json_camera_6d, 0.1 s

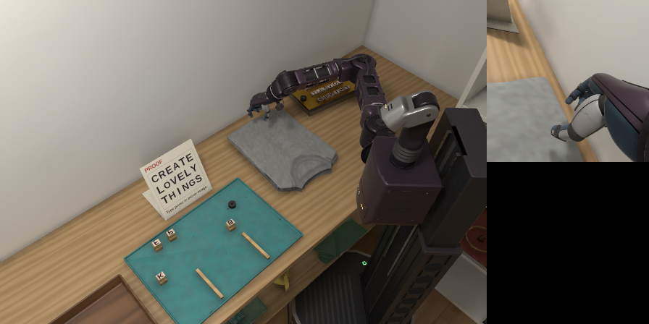R 55 -167 1624, 0 65 76, -95 -24 20, 25, tips 13 13 105, 12 66 105, 5 36 62, -8 33 55, -18 33 50. Base. Camera 1246, 1 -65 -76
{"arm": {"position": [0.055, -0.167, 1.624], "rotation": [-0.310, 0.725, -0.615, -0.951, -0.237, 0.200], "gripper": 0.025, "thumb": [0.013, 0.013, 0.105], "index": [0.012, 0.066, 0.105], "middle": [0.005, 0.036, 0.062], "ring": [-0.008, 0.033, 0.055], "little": [-0.018, 0.033, 0.050]}, "base": [0.000, 0.000, 0.000]}

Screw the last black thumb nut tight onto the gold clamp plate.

{"arm": {"position": [0.038, -0.144, 1.613], "rotation": [-0.280, 0.732, -0.622, -0.960, -0.214, 0.180], "gripper": 0.026, "thumb": [0.013, 0.012, 0.105], "index": [0.012, 0.066, 0.105], "middle": [0.005, 0.036, 0.062], "ring": [-0.008, 0.033, 0.055], "little": [-0.018, 0.033, 0.050]}, "base": [0.000, 0.000, 0.000]}
